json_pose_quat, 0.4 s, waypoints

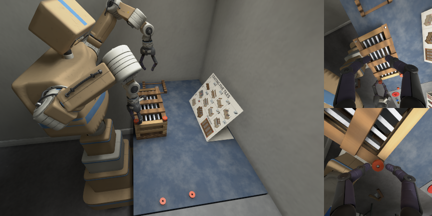R 278 -83 180, 0 0 -100, 58 -81 0, 36, tips 0 -26 146, 0 26 147. L 380 209 350, 0 0 -100, 94 -34 0, 34, tips 0 26 146, 0 -25 146. Base. Camera 333 -691 821, 12 73 -68, 99 -14 2
{"right": {"position": [0.278, -0.083, 0.180], "rotation": [0.002, 0.952, 0.306, 0.000], "gripper": 0.036, "thumb": [0.000, -0.026, 0.146], "index": [0.000, 0.026, 0.147]}, "left": {"position": [0.380, 0.209, 0.350], "rotation": [0.000, 0.819, 0.574, -0.001], "gripper": 0.034, "thumb": [0.000, 0.026, 0.146], "index": [0.000, -0.025, 0.146]}, "base": [0.000, 0.000, 0.000]}

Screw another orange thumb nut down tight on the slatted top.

{"right": {"position": [0.278, -0.083, 0.177], "rotation": [0.002, 0.701, 0.713, -0.001]}, "left": {"thumb": [0.000, 0.025, 0.145]}}
